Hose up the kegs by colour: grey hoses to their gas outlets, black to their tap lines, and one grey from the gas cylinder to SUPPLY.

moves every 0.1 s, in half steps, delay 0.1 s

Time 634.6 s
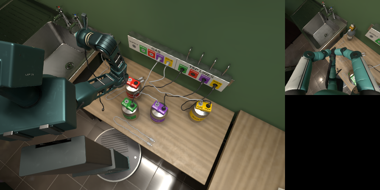C565 R423661403463574557583554483012t500487650i513508650m487507650e461694368

R494492562491516508500
R493494567491518506500
R491498565491518506500
R491504563489520506500
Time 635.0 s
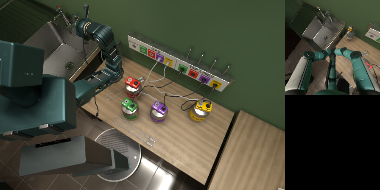C565 R422660416466575556577556471012t500487650i513508650m487507650e454692375

R490510561487520505500
R490518559485522505500
R493530555483522506500
R497542546483522506500
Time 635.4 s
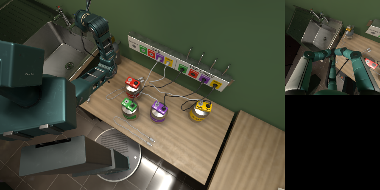C565 R420664430471581552568555452012t500487650i513508650m487507650e444692381

R503552534483520506500
R511556522482518504500
R519558512482518504500t500536471i459476456m543475453
R527560503482516504500t500533476i462478463m540477460
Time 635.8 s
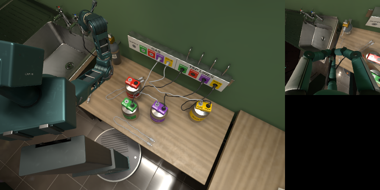C565 R421674435475585545560551438012t500487650i513508650m487507650e440696380

R536564495481516506500t500529481i466480471m536479468
R546570486481516506500t500528481i467481471m535480469
R554574477479518506500
R561574471479518506500
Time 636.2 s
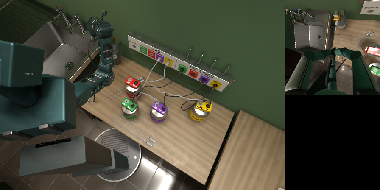C565 R429688434476590537551544426012t500487650i513508650m487507651e440702374

R565572466479518508500
R566570464481518506500
R570570461483518506500
R573568458482518504500
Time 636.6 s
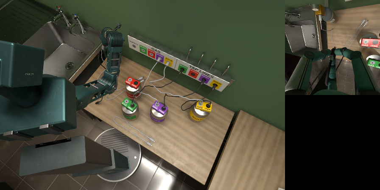C565 R443703427476593527538534414012t500487650i513508650m487507651e444709365

R577566456482518504500
R576564454482518504500t500530479i465480469m537478466
R576564452484518503500t500528481i467481472m535480469
R573566448484516503500
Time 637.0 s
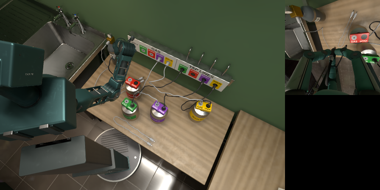C565 R458717417475595518526524406012t500487650i513508650m487507651e448714356

R569568447487514505500
R561568449487512505500t500530479i465480469m537478466
R552568455489510504500
R544566464493508504500
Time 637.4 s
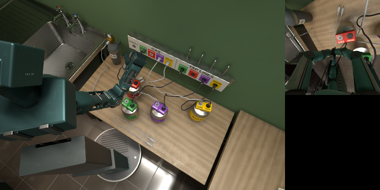C565 R472731406473596511516516403012t500487650i513508650m487507651e450717348

R535566472495506503500t500528481i467481472m535480469
R524562479
R517554484496502501500t500530479i465480469m537478466
R510544490t500528481i467481472m535480469
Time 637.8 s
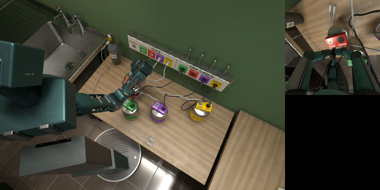C565 R479744401472595509512513402012t500487650i513508650m487507651e450719342

R505532497
R502522500
R500512500
R500506498
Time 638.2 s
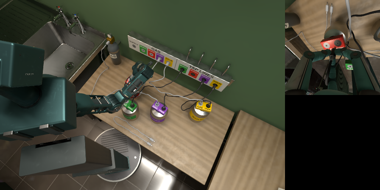C565 R480750400471595508512512401012t500487650i513508650m487507651e449721341

hold
hold
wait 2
R500518498496498499500
R501534496492498500500
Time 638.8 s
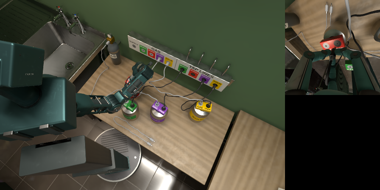C565 R480751400472596508512512401012t500487650i513508650m487507651e449721340

R501532496
R502520500
R500514500
R500510500
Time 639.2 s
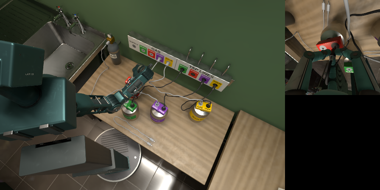C565 R480757399472596505513508401012t500487650i513508650m487507651e448721340

R500510500
R500510500
R500512500
R500510500
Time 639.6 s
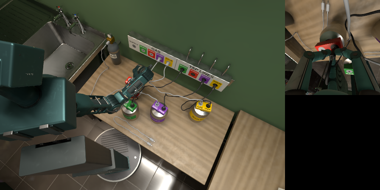C565 R480759399472596505512509401012t500488650i514508650m488507651e448721340

Rt500531477i463478465m539478462
Rt500534473i460477459m542476456
R498506500t500537469i457475452m544475449
Ri457475453
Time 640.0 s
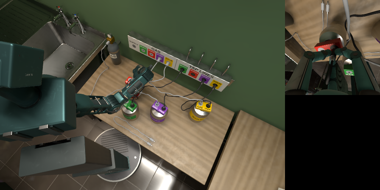C565 R480760399472596505512509401011t500488650i514508650m488507650e448721340

Rt500536470m544475450
hold
R498510500
R498518502
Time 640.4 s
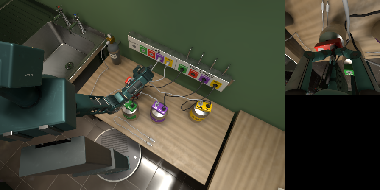C565 R480760399472596505512509401011t500488649i514508650m488507650e448721340

R498524502
R496532503
R498534502
R498538502
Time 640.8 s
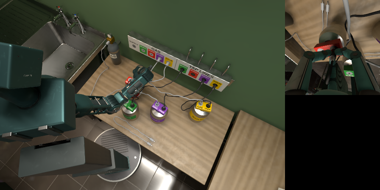C565 R480761399472596505512509401011t500489649i514508650m488507650e448721340

R499542504
R497544505
R497546505
hold
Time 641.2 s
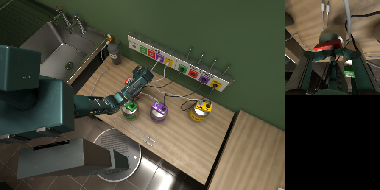C565 R480761399472596506513510401011t500489649i513508649m488507650e448721340

hold
hold
hold
hold
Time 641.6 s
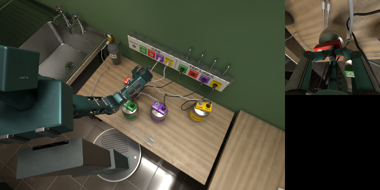C565 R479761399472596506513510401011t500489649i513508649m487507650e448721340

R511540502496500499500
R510536500
hold
R513538501
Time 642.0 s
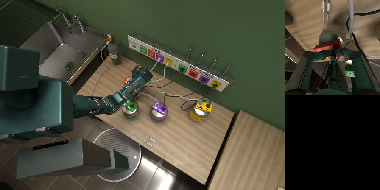C565 R479761399472596505513509401011t500489649i513508649m487507650e448721340

R513540501
R511542504
R507542503
hold
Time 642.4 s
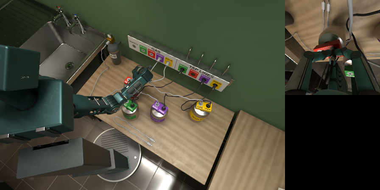C565 R479761400472596506513510401011t500489649i513508649m488507649e448721341

R506542501
R508542498
R508542498
R508542500
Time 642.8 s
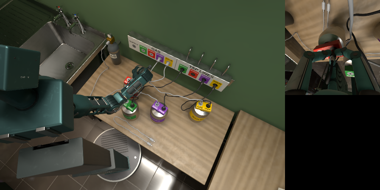C565 R479761400472596506513510401011t500488649i513508649m488507649e448721340

Ri458476455m544475452
hold
hold
hold
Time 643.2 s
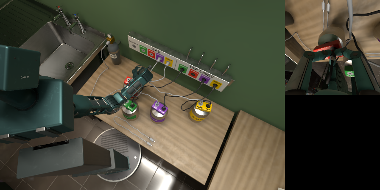C565 R479761399472596506513510401011t500488649i513508649m488507649e448721340

hold
R506530501
R506518501
R506506501
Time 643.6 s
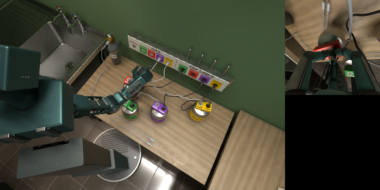C565 R479761399472596506513509401011t500488649i513508649m488507649e448721340

R508492498
R508478498
R506464499
R506454499
